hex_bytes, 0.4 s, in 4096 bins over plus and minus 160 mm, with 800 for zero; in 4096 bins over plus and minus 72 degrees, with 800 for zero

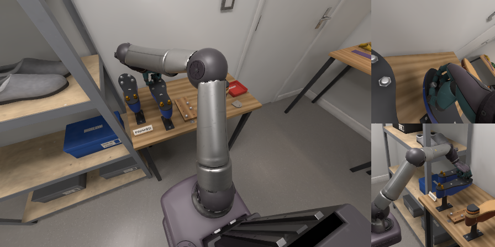R -175 460 628, 0 100 0, 50 0 87, 6, tips 18 32 106, 19 62 108, 7 44 64, -9 41 57, -22 40 52. Base. Camera 626, 0 79 61, 100 0 0

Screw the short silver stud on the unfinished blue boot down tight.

80880C80E8067FB2E1E067FC7E48077FF81A7FB800800800800800800800800800800800800
